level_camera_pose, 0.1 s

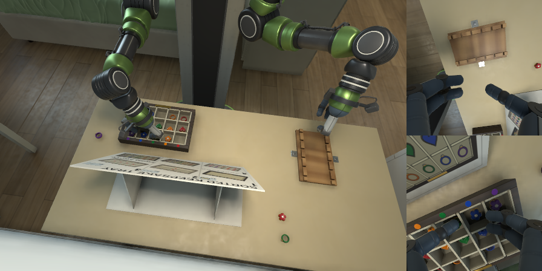R -186 698 387, -9 100 5, -89 -10 44, 42, tips 0 -33 130, 12 26 130, -12 26 131. L 369 559 353, 0 100 0, -41 0 -91, 34, tips 0 26 129, 12 -25 131, -12 -25 131. Base. Camera 730, 3 88 48, 100 -3 0
R453675347491600505411490544042t500500500i500500500m500500500 L592640338500600500459500409034t500500500i500500500m500500500 B500500500

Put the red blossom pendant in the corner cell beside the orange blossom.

R452668347491600505412490546037t500506500 L590636337500600500449500414034
